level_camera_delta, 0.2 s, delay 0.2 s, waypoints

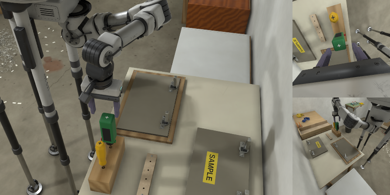R -128 752 707, 0 100 0, -98 0 20, 66. Base. Camera 999, 0 70 71, 100 0 0

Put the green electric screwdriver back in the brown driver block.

R465475545500500500500 B499500500
